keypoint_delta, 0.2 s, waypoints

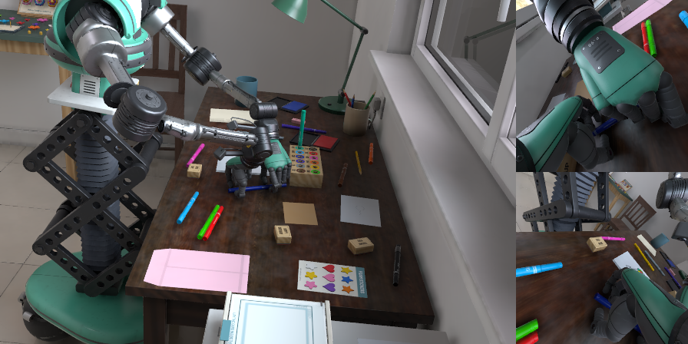R -4 780 1434, 0 100 0, -40 0 91, 17, tips 17 24 107, 17 70 109, 6 43 74, -10 41 66, -22 39 59. L 91 781 1472, 2 100 2, -39 -1 92, 14, tips 17 -27 106, 17 -68 108, 6 -43 74, -10 -40 66, -21 -39 60. Base. Camera 780, 3 44 90, 100 -8 0

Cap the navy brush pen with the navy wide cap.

R495488498499501505503501497t500501500i500498500m500500500r500500500l500500500 L500492499498501504501501496t500500500i500501500m500500500r500500499l500500500
